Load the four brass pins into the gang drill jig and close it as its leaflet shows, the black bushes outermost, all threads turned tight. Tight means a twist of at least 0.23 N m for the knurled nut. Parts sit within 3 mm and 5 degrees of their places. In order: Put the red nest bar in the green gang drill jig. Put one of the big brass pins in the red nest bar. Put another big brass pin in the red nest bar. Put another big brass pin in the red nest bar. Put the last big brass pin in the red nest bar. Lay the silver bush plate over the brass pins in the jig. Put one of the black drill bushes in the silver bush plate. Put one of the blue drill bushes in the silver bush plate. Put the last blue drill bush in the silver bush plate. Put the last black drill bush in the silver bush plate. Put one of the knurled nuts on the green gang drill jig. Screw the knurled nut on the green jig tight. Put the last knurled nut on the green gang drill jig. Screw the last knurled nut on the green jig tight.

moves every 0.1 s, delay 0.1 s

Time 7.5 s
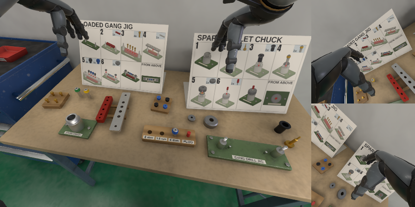C546 R545550340501600499507501600096t517487622i529606624m506607625r482607621e611545279 L434548357500600499493499400096t517513622i529394623m506393625r482393621e379551279

hold
B498500497
B492500489
B485500477
B477501465
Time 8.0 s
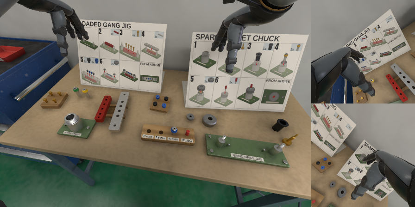C546 R545551340501600499507501600096t517487622i529606623m506607625r482607621e611545280 L434549357500600499493499400096t517513622i529394623m506393625r482393621e379550278

R502498496 L502498497 B470501454
R502499497 L503498498 B464502447
B458502440
R500499499 B453503433
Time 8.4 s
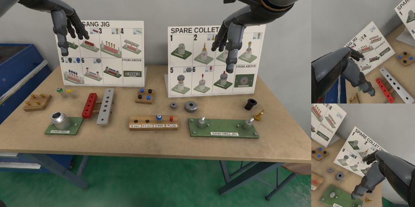C546 R545551340501600499507501600096t517487622i529606623m506607625r482607621e610545283 L434548357500600499493499400096t517513622i529394623m506393625r482393621e377551278

R500499498 B450503427
B447504423
B445504421
R500499499 L500500499 B445504421
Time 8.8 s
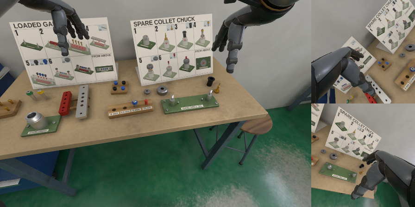C546 R545551340501600499507501600096t517487622i529606623m506607625r482607621e609545285 L434548357500600499493499400096t517513622i529394623m506393625r482393621e377551278

B446504423
B447504426
B451503431
B455503437
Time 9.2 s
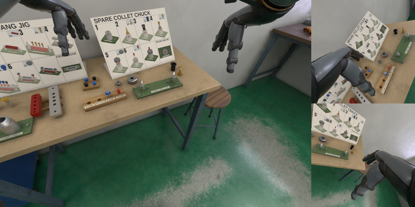C546 R545550340500600499507501600096t517487622i529606623m506607625r482607621e610545284 L434548357500600499493499400096t517513622i529394623m506393625r482393621e377551279

B460503443
B466502451
R499501501 L499501501 B473502463
R498501502 L498501501 B480501473
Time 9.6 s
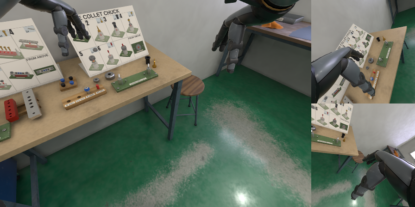C546 R545550340500600500507500600096t517487622i529606623m506607625r482607621e610545282 L434548357500600499493499400096t517513622i529394623m506393625r482393621e378551280

B487501483
R498500502 L497501501
hold
hold
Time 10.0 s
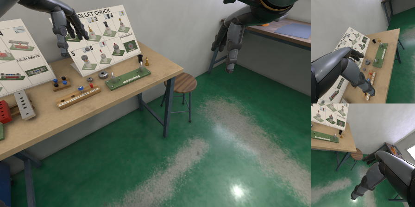C546 R545550341500600500507500600096t517487622i529606623m506607625r482607621e611545279 L434548357500600499493499400096t517513622i529394623m506393625r482393621e379551279

hold
hold
hold
hold
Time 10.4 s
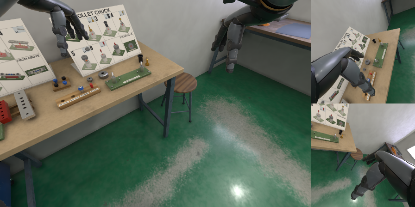C546 R545550340501600499507501600096t517487622i529606623m506607625r482607621e611545279 L434548357500600499493499400096t517513622i529394623m506393625r482393621e378551279

L500500501
hold
hold
hold
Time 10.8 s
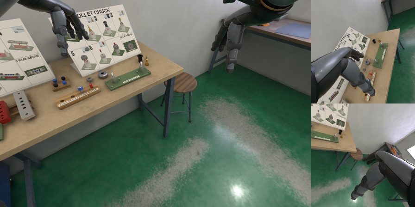C546 R545550340501600499507501600096t517487622i529606623m506607625r482607621e611545279 L434548357500600499493499400096t517513622i529394623m506393625r482393621e379551279

Lr500502500
Lr502520501
Lr504551488
Lr505562459
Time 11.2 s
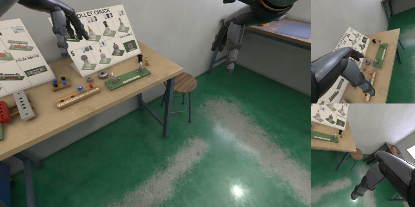C546 R545550340501600499507501600096t517487622i529606623m506607625r482607621e611545279 L434548357500600499493499400096t517513622i529394623m506393625r483405622e379551279

Lr503544450
Lr501517462
hold
Lr500501494
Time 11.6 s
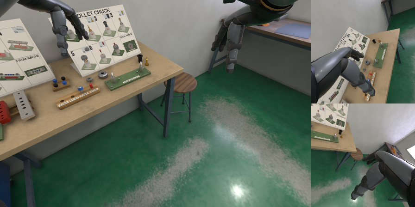C546 R545550340501600499507501600096t517487622i529606623m506607625r482607621e611545279 L434548357500600499493499400096t517513622i529394623m506393625r487460571e379551279

L498501499t500498501i500502501m500503500r500499496
L488505498500503500500t500492502i499508501m500508500
L475511496500506500500t500489502i499511501m500512500r500499498
L462517493500508500500t500490501i499512500m500512500
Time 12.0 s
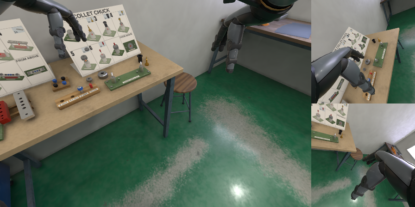C546 R545550340500600499507501600096t517487622i529606623m506607625r482607621e611545279 L428551356500600499489499401088t517506624i528402625m506401625r487459567e376551273

L453520491500510500500t500488500i499511500m500512500e486516465
L450522491500511501500t500490500i499512500m500512500
L449523492500511501500t500490500i499512500m500512500
L449523492500510501500t500489500i500505500m500510500
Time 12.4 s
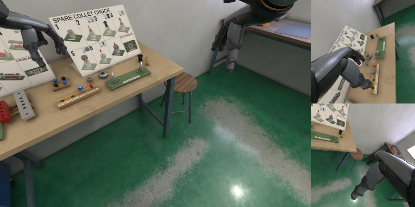C546 R545550340500600499507501600096t517487622i529606623m506607625r482607621e611545279 L410559353500600500475500403064t517495624i527415625m506414625r487460567e372558263

L449523491499510500500t500493500i500502500m500502500r500500499
L448523491499511500500t500501500i500502500m500501500r500501500
L448523491499511501500t500499500i500503500m500502500
L448523492500510501500t500495500r500501500
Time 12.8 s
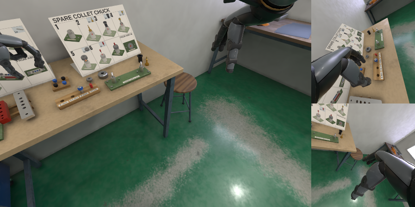C546 R545550340501600499507501600096t517487622i529606623m506607625r482607621e611545279 L385570348500600500459500409052t517489624i527420625m506420625r487460567e372573255

L449522492500510501500t501483497i499507499m500508498r500500498
L449522491499511501500t500498500i500501500m500501500r500499500
L449522491499511501500
L449522491500510501500t499507501
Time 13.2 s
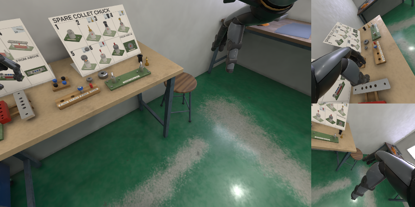C546 R545550340501600499507501600096t517487622i529606623m506607625r482607621e611545279 L365579345500600500446500416039t517480623i526424624m506424624r487460566e372575254

L449523492500510501500
L454528492500511501500
L461533493500511501500
L475533496500509501500
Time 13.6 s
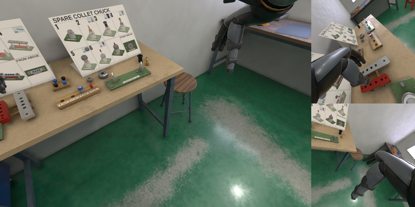C546 R545550340501600499507501600096t517487622i529606623m506607625r482607621e611545279 L345591341501600500433501426046t517485624i526422625m506422625r487459567e372573257

L489527499500506501500
L498515500500503501500
hold
hold
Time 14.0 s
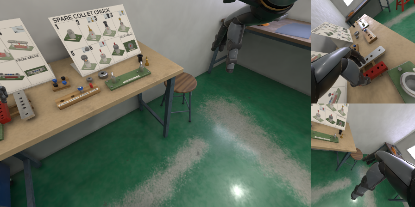C546 R545550340501600499507501600096t517487622i529606623m506607625r482607621e611545279 L340600340500600500427501431046t517485624i526422625m506422625r487459567e373573260

hold
L499512500
L498523499500501501500
L499526499
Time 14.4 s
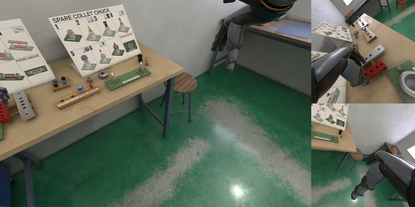C546 R545550340501600499507501600096t517487622i529606623m506607625r482607621e611545279 L340603340500600500427500431046t517485624i526422625m506422625r487459567e373574260

L499520500
L500512500
hold
hold
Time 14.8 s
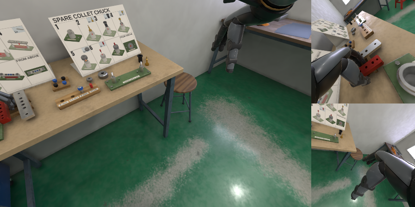C546 R545550340501600499507501600096t517487622i529606623m506607625r482607621e611545279 L340611340499600500427500432046t517485624i526422625m506422625r487459567e374578259

Lt500496500i500503500m500503500
Lt500490500i499508500m500508500
Lt500487500i499512500m500512500
Lt500498500i500503500m500502500
Lt501492498i500504499m500504499r500500499
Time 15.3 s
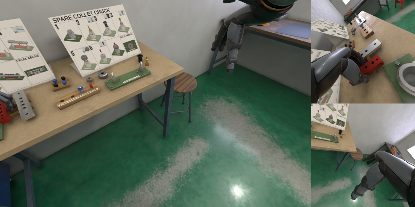C546 R545550340501600499507501600096t517487622i529606623m506607625r482607621e611545279 L340611340499600500427500432031t517477624i526429625m506430625r487459567e374577259

Lt502483495i499508498m500507497r500500497
Lt503471490i499514496m500514495
Li499514496r500500497
Li499514496m500513495r500500497
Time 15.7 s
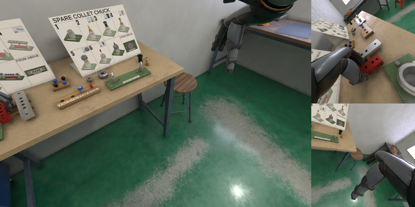C546 R545550340501600499507501600096t517487622i529606623m506607625r482607621e611545279 L340611340499600500427500432024t517472623i525432624m506432624r487459564e374577259

hold
Lr500500497
Lr500500497
hold
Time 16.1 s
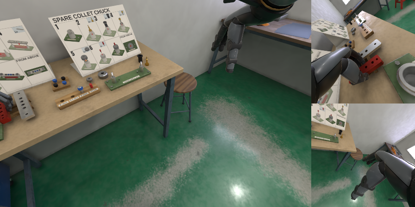C546 R545550340501600499507501600096t517487622i529606623m506607625r482607621e611545279 L340611340499600500427500432024t517472623i525432624m506432624r487459561e374577259

L500497500r500499497
L501488500500497500500e497494496
L502476500500493500500
L508463503500489500500r500499499
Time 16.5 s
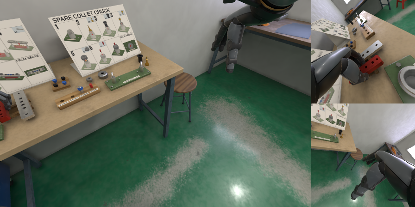C546 R545551340501600499507501600096t517487622i529606623m506607625r482607621e611545279 L340608340500600500429500429024t517472623i525432624m506432624r487458557e374577258

L515457507500485499500
L528464514500483499500
L539477520500483500500
L545490523500484500500
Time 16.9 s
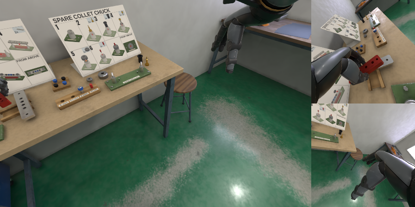C546 R545551340501600499507501600096t517487622i529606623m506607625r482607621e611545279 L351592346499600499450499414024t517472623i525432624m506432624r486458557e373576254

L547497525501485499500
L549500525501485499500
L548500525501486499500
L548499525501486500500
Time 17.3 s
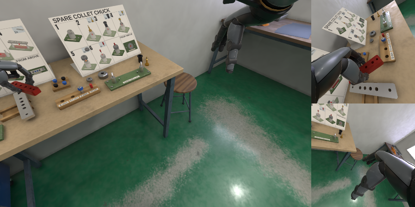C546 R545551340501600499507501600096t517487622i529606623m506607625r482607621e611545279 L371591357500600500470500405024t517472623i525432624m506432624r486458557e374579255

L548499525500486500500
L548499525500486499500
L548499525501485499500
L548500525501485500500
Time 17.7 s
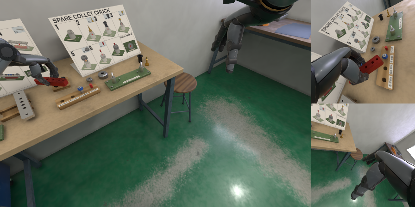C546 R545551340501600499507501600096t517487622i529606623m506607625r482607621e611545279 L392591368499600499492499400024t517472623i525432624m506432624r486458557e376578263

L547500525501485500500
L547499525501486499500
L548499525501486499500
L547500525500485500500
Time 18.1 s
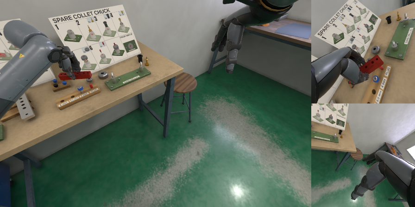C546 R545551340501600499507501600096t517487622i529606623m506607625r482607621e611545279 L413591379500600500514500401024t517472623i525432624m506432624r486458557e383579279

L547500526500485500500
L548499526501486500500
L547499525501486500500
L547499525501486500500
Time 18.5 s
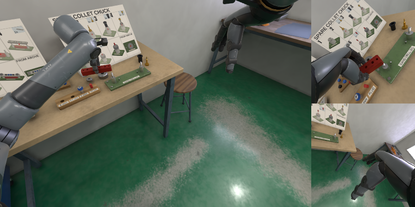C546 R545551340501600499507501600096t517487622i529606623m506607625r482607621e611545279 L431591389499600499532500405024t517472623i525432624m506432624r486458557e394579292

L548499525500486499500
L547500525500486499500
L544500524501486500500
L534501518501489500500
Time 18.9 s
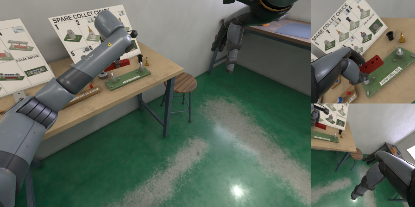C546 R545551340501600499507501600096t517487622i529606623m506607625r482607621e611545279 L454591401499600499554500416024t517472623i525432624m506432624r486458557e419575310

L522501511500493500500
L509501505500496500500
L502500501
hold
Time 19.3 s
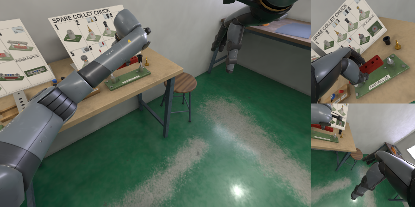C546 R545551340501600499507501600096t517487622i529606623m506607625r482607621e611545279 L460591405499600499560500420024t517472623i525432624m506432624r486458557e427573313

hold
hold
hold
L500512500501501500500
L501525500e494510496
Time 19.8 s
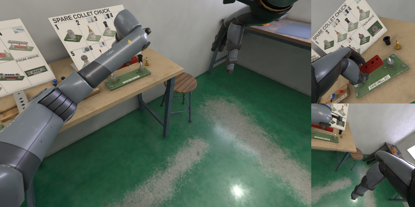C546 R545551340501600499507501600096t517487622i529606623m506607625r482607621e611545279 L460592405499600499560500420024t517472623i525432624m506432624r486458557e427573313

L500530500500501500500
L500525500
L500515499
hold
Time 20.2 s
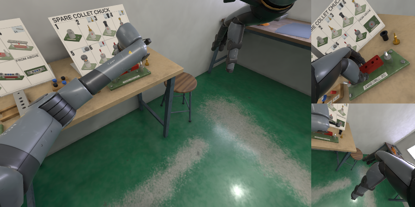C546 R545550340501600499507501600096t517487622i529606623m506607625r482607621e611545279 L460602405499600500559500419024t517472623i525432624m506432624r486458557e425577311

hold
hold
hold
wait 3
L501502499500500501500
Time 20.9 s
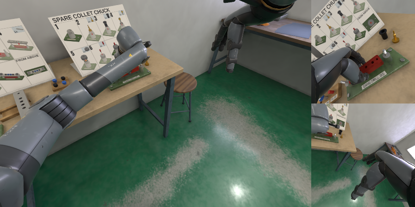C546 R545550340501600499507501600096t517487622i529606623m506607625r482607621e611545279 L460604405499600500559500419024t517472623i525432624m506432624r486458557e425578311

L502504499
L501505500501500501500
L499504501t503475492
L498503501
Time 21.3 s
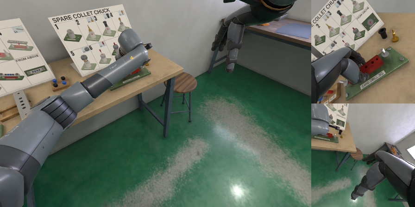C546 R545550340501600499507501600096t517487622i529606623m506607625r482607621e611545279 L461606405498600501559502419024t517472623i525432624m506432624r486458557e425578310

L499502501
L500503500
L500504499
L500503499
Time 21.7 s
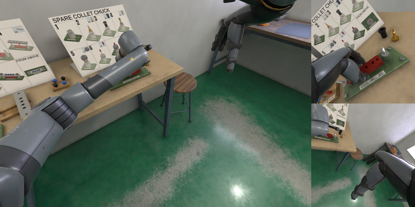C546 R545550340501600499507501600096t517487622i529606623m506607625r482607621e611545279 L460607405498600501559502419024t517473623i525432624m506432624r486458557e425579311

hold
hold
hold
hold
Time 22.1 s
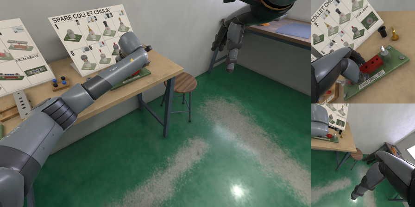C546 R545550340501600499507501600096t517487622i529606623m506607625r482607621e611545279 L460608405498600501559502419024t517473623i525432624m506432624r486458557e425579310

L500502500
L500506500499500500500t502481494i499511497m500510497
Lt500493498i500504499m500503499
L500501499t500501500i500499500m500499500
Lt500501500i500499500m500499500
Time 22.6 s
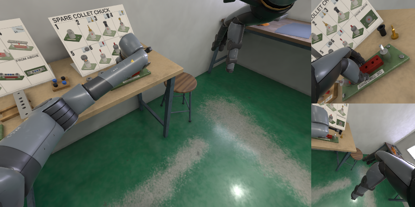C546 R545550340501600499507501600096t517487622i529606623m506607625r482607621e611545279 L460610405498600500559501419025t517473623i525432624m506432624r486458557e426580310

Lt500502500i500498500m500498500
Lt500502500i500498500m500498500
Lt500504500i500496500m500496500
hold
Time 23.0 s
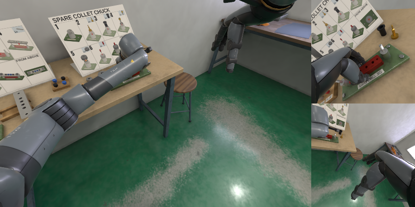C546 R545550340501600499507501600096t517487622i529606623m506607625r482607621e611545279 L460609405498600500559501419030t517475623i526429624m506429624r486458557e425580310

Lt500504500i500499500m500499500r500501504
Lr500502506
L500498500r500502508
L500490500
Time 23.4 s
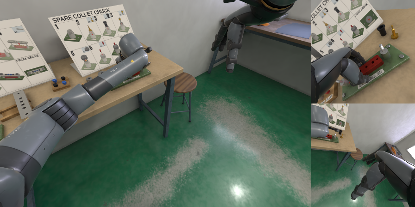C546 R545550340501600499507501600096t517487622i529606623m506607625r482607621e611545279 L460609405498600500559501419036t517479623i526426625m506427624r487459560e425580310

L500479500r500500504
L500468500500500499500m500499500
L500463499500500498500
L500466500r500500501
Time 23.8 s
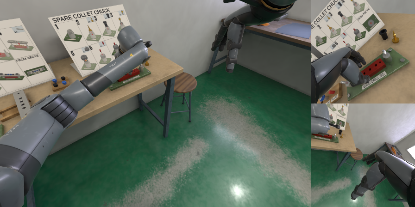C546 R545550340501600499507501600096t517487622i529606623m506607625r482607621e611545279 L460599405499600500559501419037t517480623i526427625m506427624r487460566e426575312

L500476500
L500487500
hold
L500499500
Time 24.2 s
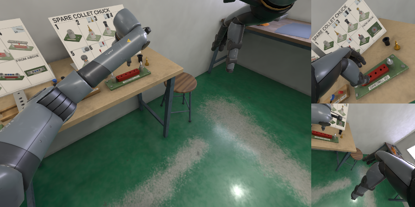C546 R545550340501600499507501600096t517487622i529606623m506607625r482607621e611545279 L460590405500600500559500419037t517480623i526427625m506426624r487460567e426572313

hold
Li500499500
Lt500503501i501495501m500504498
Lt500513502i502485502m500517488
Lt500522501i502477501m500529468
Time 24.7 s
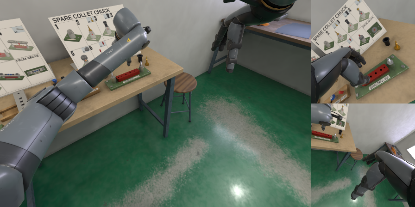C546 R545550340501600499507501600096t517487622i529606623m506607625r482607621e611545279 L460590405500600500559500419041t517484624i526421626m506432621r487460567e427572313

Lt500528498i502477499m500524459
Lt500521497i501484498m500512465
Li501491498
Lm500500492
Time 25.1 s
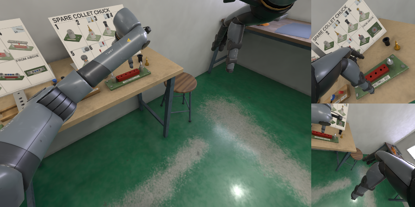C546 R545550340501600499507501600096t517487622i529606623m506607625r482607621e611545279 L460590405500600500559500419068t517511622i529397625m506456577r487460567e427572313

hold
L498500499t500498501i500502501m500500499
L487500498t500492501i499508501e488499497
L473500496t500489501i499511501
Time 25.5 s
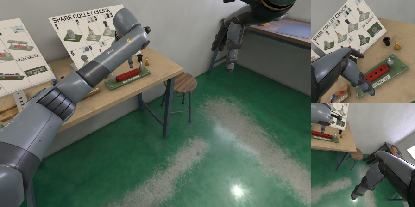C546 R545550340501600499507501600096t517487622i529606623m506607625r482607621e611545279 L458590404499600500559500419067t517510623i529399625m506456575r487460567e424572312

L458500493t500487501i499510500
L448500491i499507499
L444499490i499507499
L443499488i499510500
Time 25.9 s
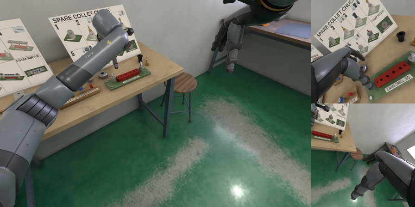C546 R545550340501600499507501600096t517487622i529606623m506607625r482607621e611545279 L441591402500600500559500419048t517497626i528410625m506456575r487460567e414574308

L445499487t500498498i499510500e465501478
L446500486t500492499i499511500e466499477
L445500484t500489500i499511500
L446499483t500489500i499512500
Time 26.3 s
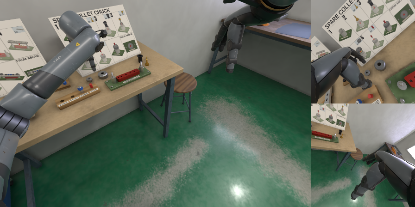C546 R545550340501600499507501600096t517487622i529606623m506607625r482607621e611545279 L416590396500600500559500419037t517492624i526422625m506456575r487460567e399575299

L447499481500499500500t500490500i499506500
L447499479t500492500i499507500
L448499478t500491500
L449499477t500497500i500503499
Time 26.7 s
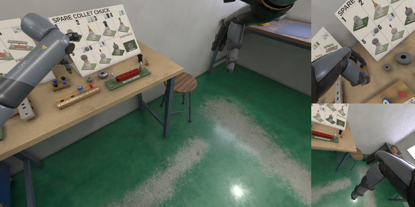C546 R545550340501600499507501600096t517487622i529606623m506607625r482607621e611545279 L393590387500600500560500420020t517480624i525433625m506456575r487460567e387575287

L450500475t500494499i499509498m500500499r500500499e478492467
L450500474t500499500i500500499m500501500r500501500
L451499472t500496500i500499500r500501500
L452499471t501493499i500504499m500500499r500500499
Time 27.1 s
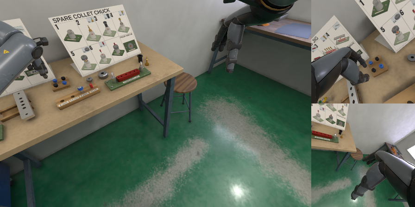C546 R545550340501600499507501600096t517487622i529606623m506607625r482607621e611545279 L368591375501600500560500420012t517475623i525436624m506457575r487460567e376572269

L453499470t501485496i499513496m500500497r500500497
L454500468500500501500t499499500i500498501m500499500r500499500
L455500467t499504501
L455499466m500500502
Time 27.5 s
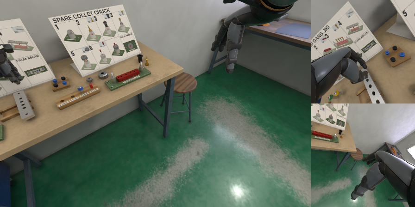C546 R545550340501600499507501600096t517487622i529606623m506607625r482607621e611545279 L350591363500600500560500420002t517467622i525441623m506456573r487460565e372571259

L456499465r500500501
L457500464
L457501464
L457500463
